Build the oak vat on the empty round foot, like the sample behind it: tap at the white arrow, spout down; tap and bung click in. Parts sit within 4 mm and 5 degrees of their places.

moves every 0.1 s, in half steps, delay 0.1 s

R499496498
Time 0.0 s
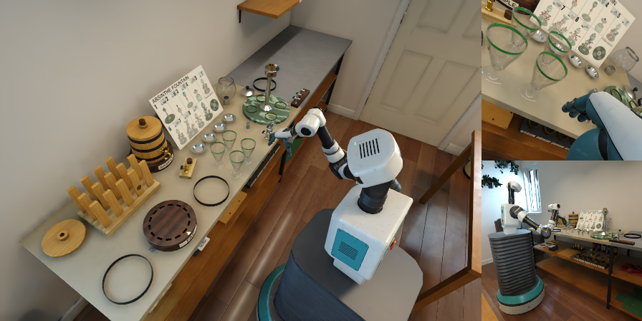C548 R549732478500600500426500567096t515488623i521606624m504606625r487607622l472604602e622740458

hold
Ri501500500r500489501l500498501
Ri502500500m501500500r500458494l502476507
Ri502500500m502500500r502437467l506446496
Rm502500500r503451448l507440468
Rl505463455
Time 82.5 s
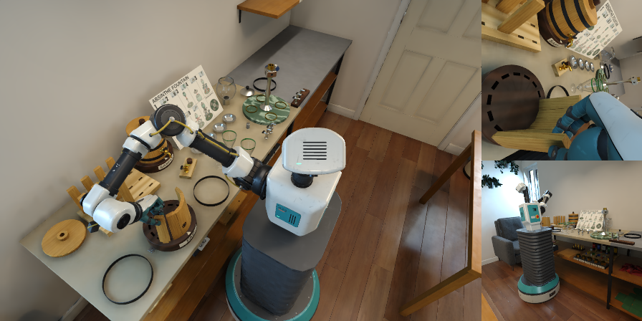C548 R431710369545589502485505599009t516535625i521559625m505559626r490540566l478539560e444638409

R503512516506496498500
R505510517
R504510513
R504510505501500502500
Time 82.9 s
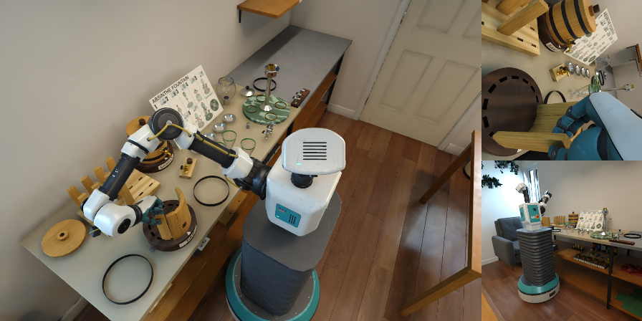C548 R431713372547588507483502598009t516535625i521559625m505559626r490540566l478539560e443640409

R504510501
R504510499
R502508501
R501504502
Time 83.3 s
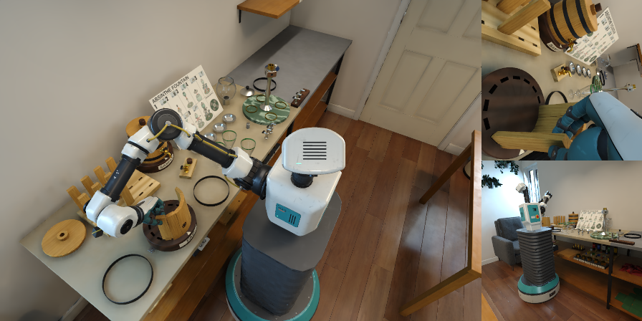C548 R431716372546589507483501598009t516535625i521559625m505559626r490540566l478539560e443641409

hold
hold
hold
R505504503498500501500
R506510505496500501500
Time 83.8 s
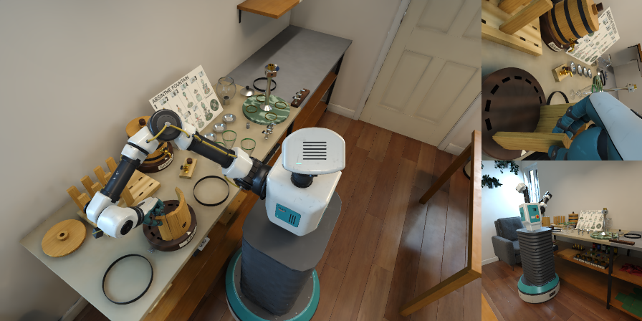C548 R430717372546589507483501598009t516535625i521559625m505559626r490540566l478539560e442641409

R502512508494500500500
R502510508494500500500
R502506506
R503500503498500501500
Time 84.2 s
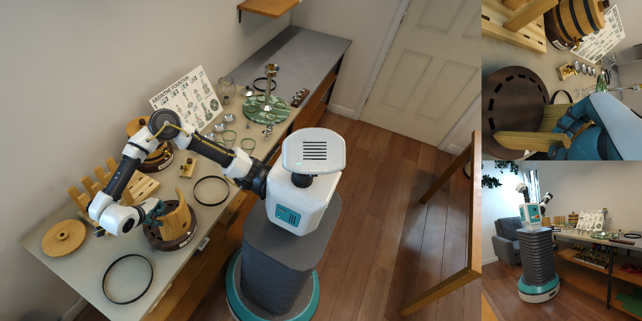C548 R431720373546589503483505598009t516535625i521559625m505559626r490540566l478539560e441644413

hold
hold
Rt499501500i500499500m500499500
R502492501t499500500m500499500
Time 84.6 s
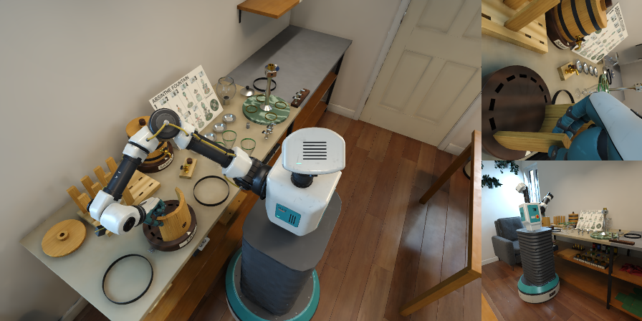C548 R431720374546589503483506598009t516535625i521559625m505559626r490540566l478539560e441644414

R502476501t500499500i500501500m500501500
R499460502t500498500i500503500m500503500
R478450509499492502500t500496500i499505500m500505500
R451454517499484502500t500489499i500511499m500511499
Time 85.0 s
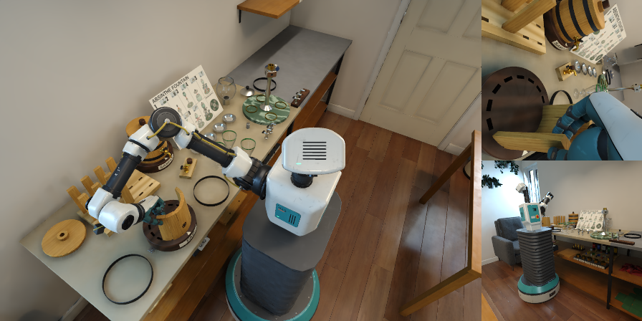C548 R430716374546589503483506598013t516532625i522561626m505561626r490540566l478539560e442643415

R424472525497476503500i501509499m501509499
R409492530497472505500t499494499i502506500
R401502532496470507500m501502500
R401502532496468507500
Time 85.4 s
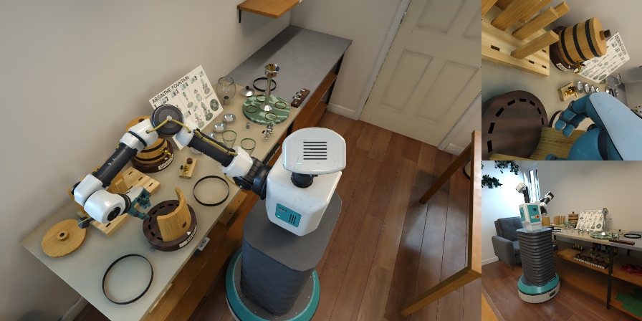C548 R413711379543590509466507594034t515522624i523572625m505571625r490540566l478539560e441644416

R401502532496468507500i501500500m501500500
R402502534498468507500
R402502534496468507500
R400502534496468507500
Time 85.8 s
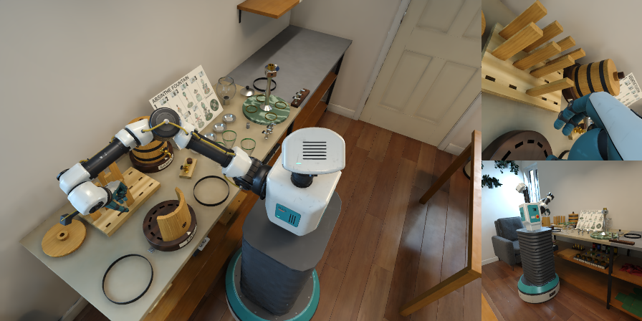C548 R392712386537592515446508584034t515522624i524572625m506571625r490540566l478539560e439647416

R400504534496470507500
R399504533496468507500
R399502533496468507500
R404502533496468507500
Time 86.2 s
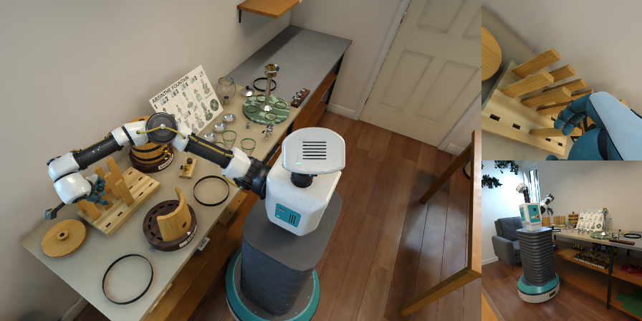C548 R373713392531593518431509572034t515522624i524572625m507571625r490540566l478539560e437650415

R409504532496470507500
R421508528496474507500
R441516520498482507500
R466522512499488504500
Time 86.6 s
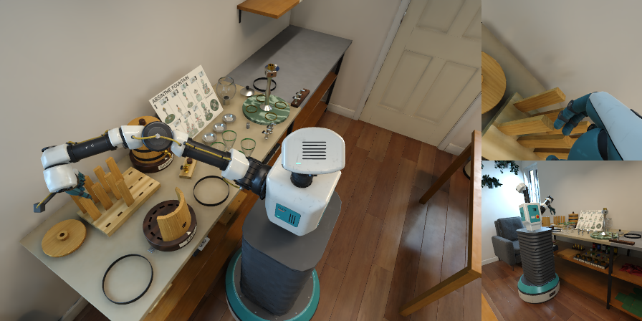C548 R352715399523595522417508555034t515522624i524572625m507571625r490540566l478539560e434657410

R487516506
R499504502499498502500
hold
hold
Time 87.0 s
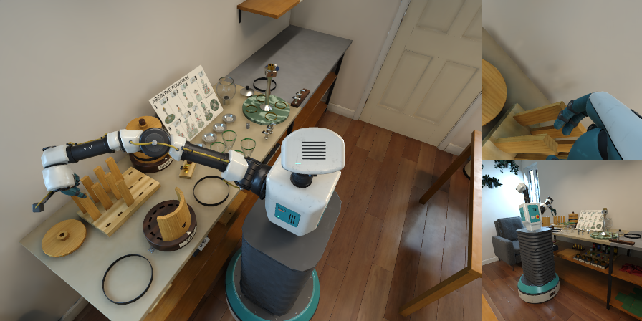C548 R349718400521595522415507552034t515522624i524572625m507571625r490540566l478539560e433658410

hold
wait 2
R506498500
hold
hold
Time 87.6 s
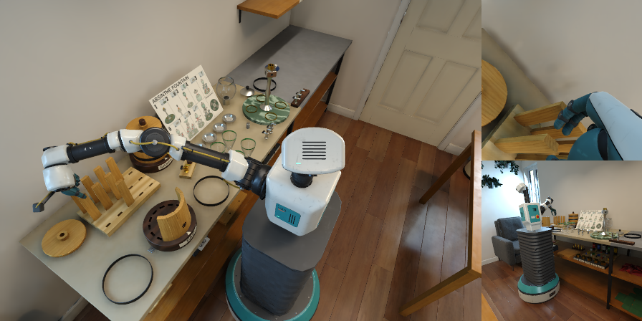C548 R349718399521595522415507552034t515522624i524572625m507571625r490540566l478539560e433658410

hold
R504512501
R506528500
R506534500
R505528503
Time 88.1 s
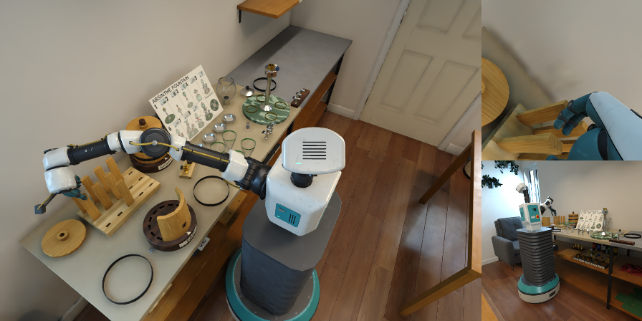C548 R349722399521595522415507552034t515522624i524572625m507571625r490540566l478539560e432660410

R505516503
hold
hold
hold
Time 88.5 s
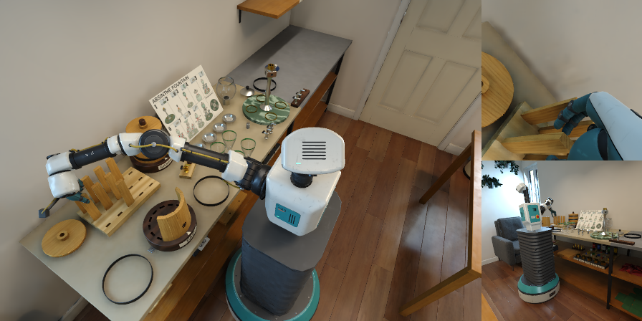C548 R349726399521595522415507552034t515522624i524572625m507571625r490540566l478539560e432661411

hold
Rt501507500i497493500m497492500
Rt501513500i497489500m497487500
Ri498489500
Ri500493500m500494500
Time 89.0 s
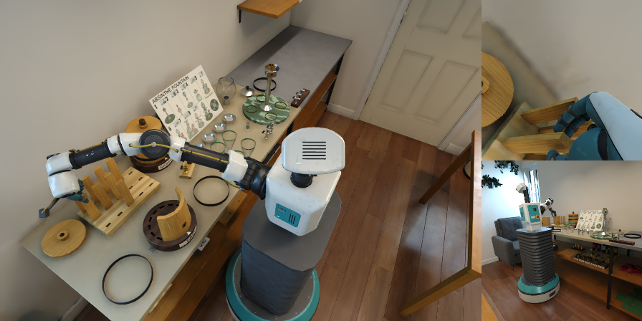C548 R349726399521595522415507552013t516532624i521562626m504560625r490540566l478539560e432661411

Ri500496500
Rt500504500m501497499
Rt500506500i500496499m501497499
R504496501t500508499i500495498m501496498
Rt500510499i499494498
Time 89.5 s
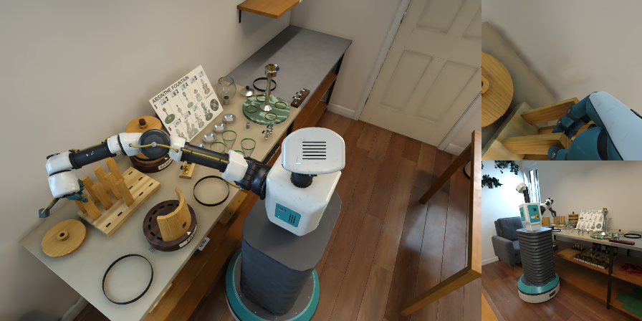C548 R349726399521595522415506552010t516534625i521559626m505559626r490540566l478539560e432661410

Rt500511497i499493497m500495497
Rt500512496m499495497
hold
R504492501
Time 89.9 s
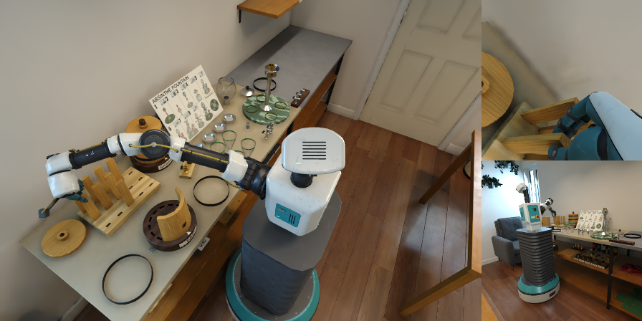C548 R349726399521595522415507552009t515534626i521559625m504559625r490540566l478539560e432661410

R504478501
R504458501
R508440500500504500500
R516430497500510500500
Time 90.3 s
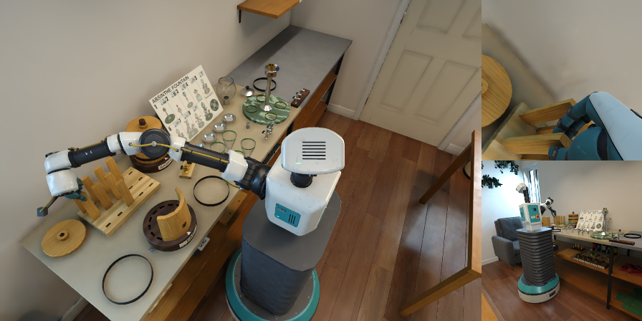C548 R349722399521595522415507552009t515534625i521559625m504559625r490540566l478539560e432659410

R541436483500526500500
R570446468500542500500
R592468458500552500500
R599486455500554500500
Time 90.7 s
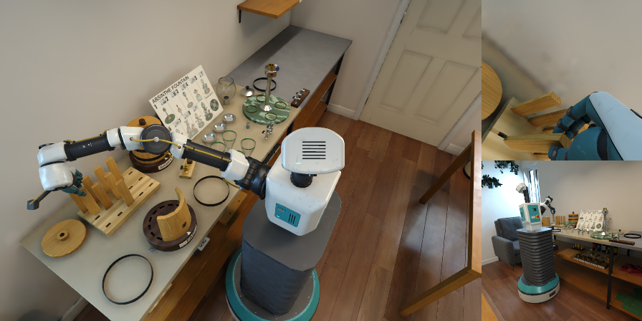C548 R356710396524595518425507566009t515534625i521559625m504558625r490540566l478539560e435653409

R602496457499556498500
R604498456499556498500
R603496454501554498500
R605496454501554498500
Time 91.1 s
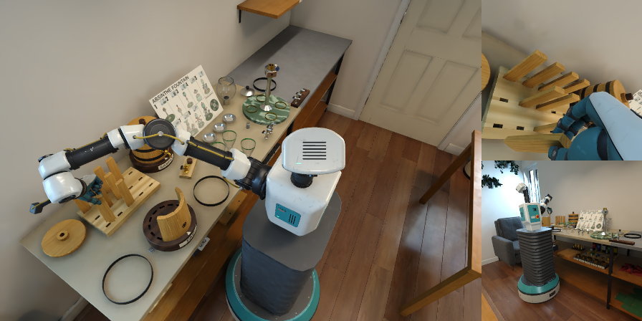C548 R379709385529596506459507591009t515534625i521559625m504558625r490540566l478539560e438647408

R603498454499554498500
R605498454499556498500
R605496454499556498500
R603496454499554498500
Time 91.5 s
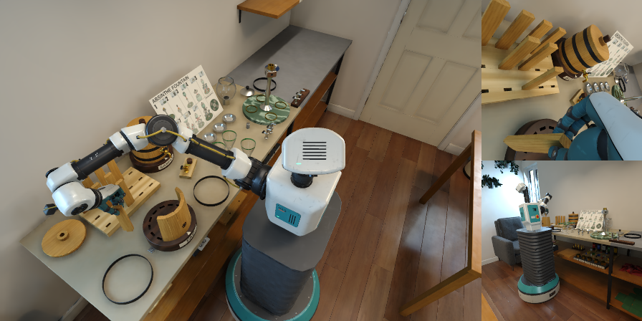C548 R399709375529596495496506600009t515534625i521559625m504558625r490540566l478539560e440644409

R598498458499550498500
R589498469499544498500
R567498492498530499500
R544498514498514499500
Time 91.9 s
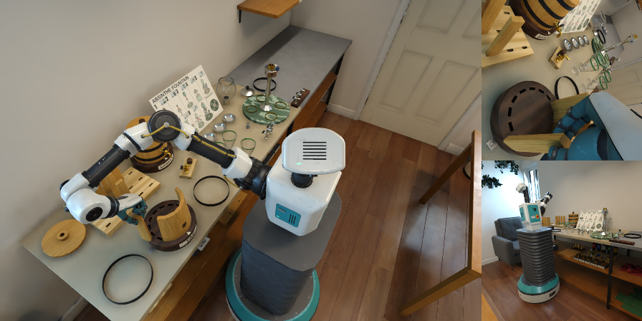C548 R418709367526596486528506596009t515534625i521559625m504558625r490540566l478539560e441643413

R522498516
hold
hold
hold
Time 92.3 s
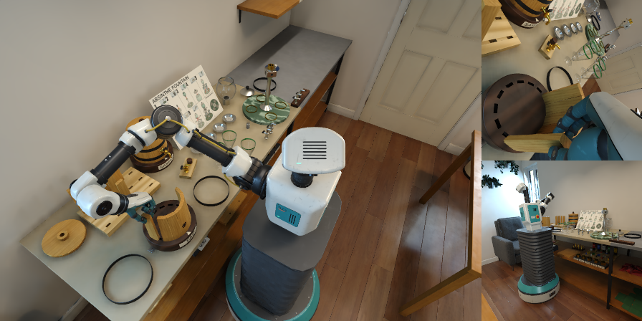C548 R421709370526595485531507595009t515534625i521559625m504558625r490540566l478539560e441644417

hold
hold
R503496503
hold
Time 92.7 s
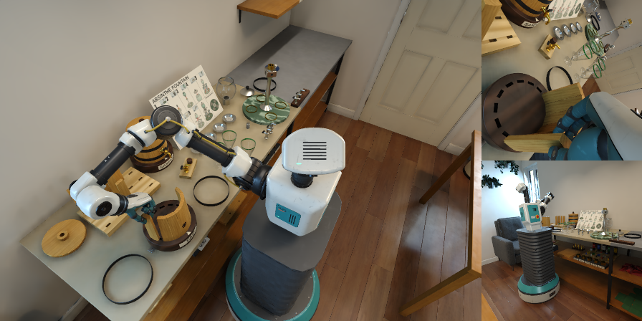C548 R421709370526595485531507595009t515534625i521559625m504558625r490540566l478539560e441644417

hold
hold
R502504506498496501500
R502512512498492501500
R507514517
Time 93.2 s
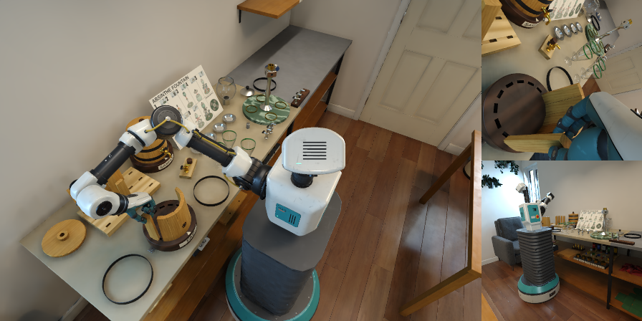C548 R421710370526595484530508595009t515534625i521559625m504558625r490540566l478539560e441645419

R511512515502498501500
R512510513
R509510508
R506510505
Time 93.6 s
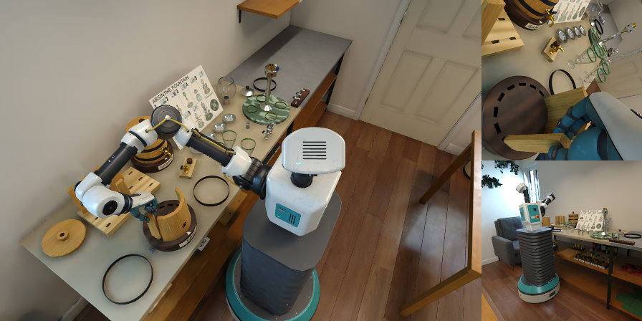C548 R422713373526596486528507596009t515534625i521559625m504558625r490540566l478539560e440648422

R503510503
R502510501
R502510501
hold
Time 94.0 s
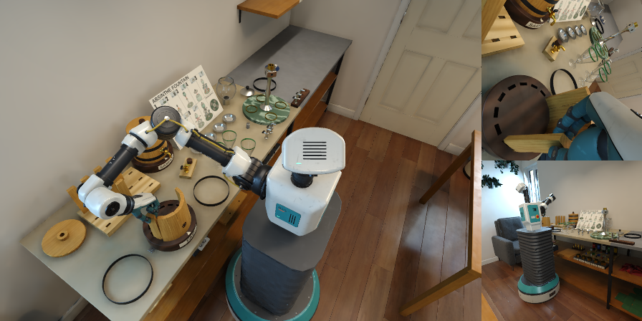C548 R422716374526596486528507596009t515534625i521559625m504558625r490540566l478539560e439649422

hold
hold
R505502503498500501500
R507508504497500503500
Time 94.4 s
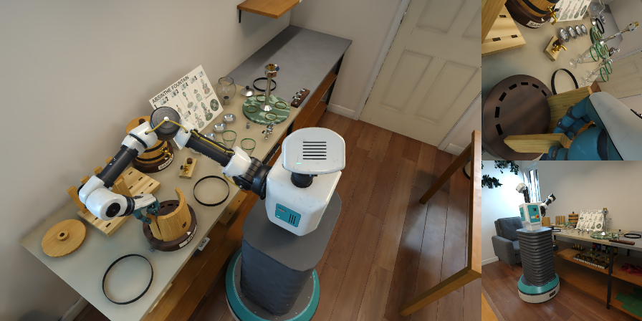C548 R422717374526596485528507596009t515534625i521559625m504558625r490540566l478539560e439650422

R506512507495500504500
R506510507494500502500
R504506505496500501500
hold
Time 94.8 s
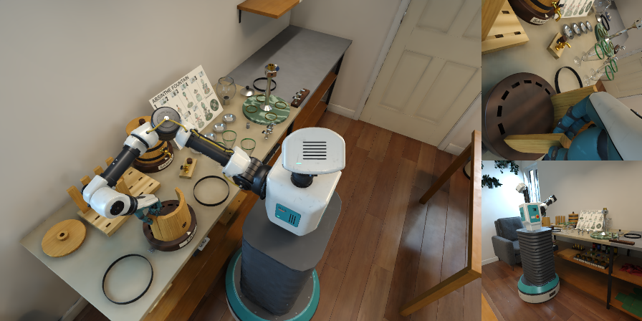C548 R423720375525595482528511595009t515534625i521559625m504558625r490540566l478539560e438653426

hold
R504496501
Rt499501499i500499500m500500501
Rt500501500i500499500m500500501
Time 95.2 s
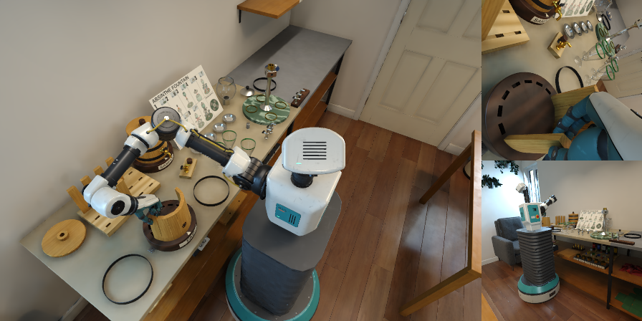C548 R423720375524595482528511595011t515533625i521559625m503559625r490540566l478539560e438653426

R502494501t500499500i500501500m500501500
R502476499t500498500i500503500m500503499
R496456499498498501500t500496500i499505500m499505499
R471448494499490502500t500488499i501512500m501512500
R443456490499480504500t500490499i502509500m502509501
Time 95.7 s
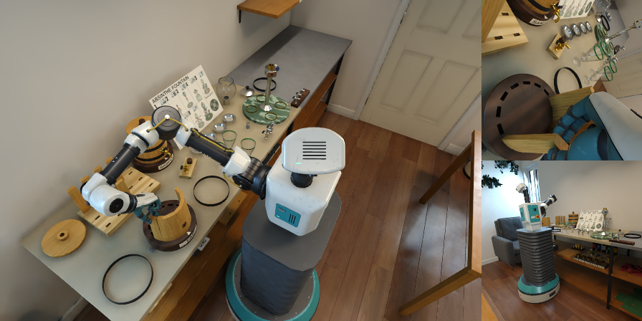C548 R422716375524595482527511596016t515531625i520562625m503562625r490540566l478539560e439652426

R416474484498470509500t500494499i503505500
R401492482498464509500t500499500i502501500m502502500
R392502487499460511500
R389504494497460511500
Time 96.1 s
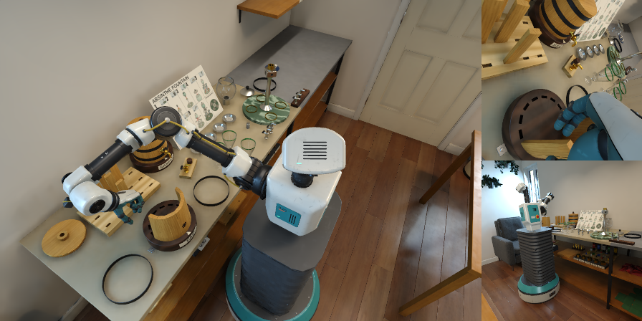C548 R406710372524596486508513599034t515522624i523571625m505571625r490540566l478539560e441644414

R390502502497458511500
R391502512497458511500
R392502522498456513500
R397502533496456514500
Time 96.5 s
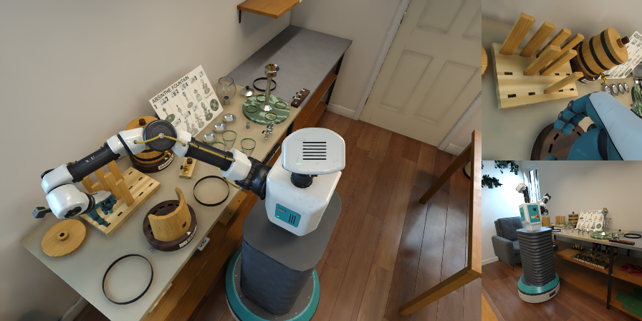C548 R383712372521597491479514597034t515522625i523571625m506572625r490540566l478539560e438646403

R401502547496456514500
R407502559498456513500
R413504570498458513500
R419504577497458511500
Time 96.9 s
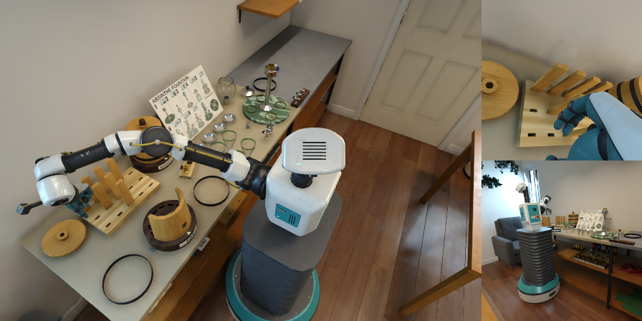C548 R362712380516599494449513585034t515522625i523571625m506572625r490540566l478539560e436652404

R423504584497458511500
R430504586497460511500
R438504584497464511500
R448508576498470509500
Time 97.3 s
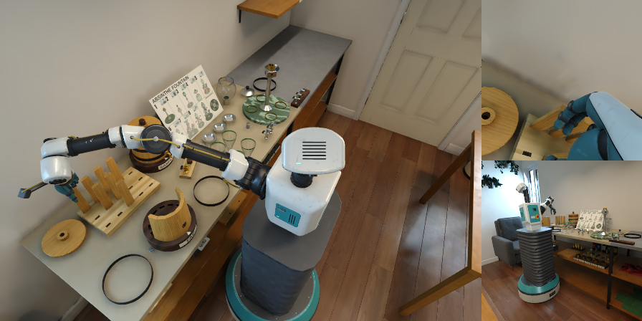C548 R343714398510599496424510564034t515522625i523571625m506572625r490540566l478539560e433660415

R465516557500478506500
R479524535500486506500
R494516516
hold
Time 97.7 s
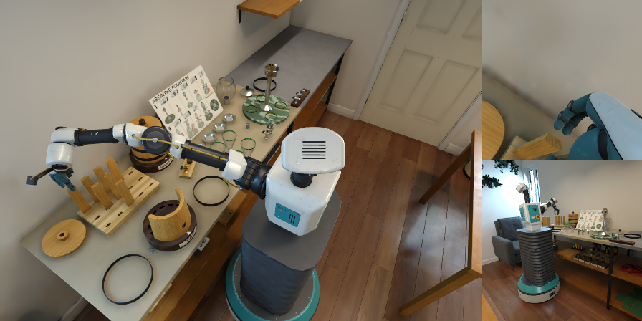C548 R336717408507600497415507553034t515522625i523571625m506572625r490540566l478539560e432665418

R506496500
R506498500500500500500
hold
hold
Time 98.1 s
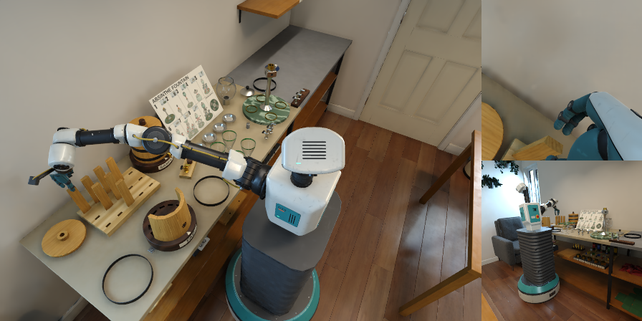C548 R335718408506600497415507552034t515522625i523571625m506572625r490540566l478539560e432665418

hold
hold
R509494502
R510496499
R510496499
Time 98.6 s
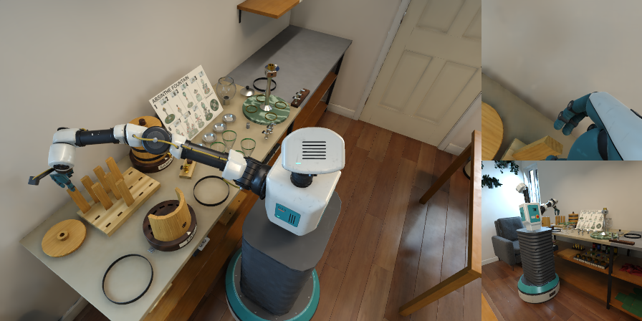C548 R335718408506600497415507552034t515522625i523571625m506572625r490540566l478539560e432665419

hold
R507496502
hold
R507504502
R507520502
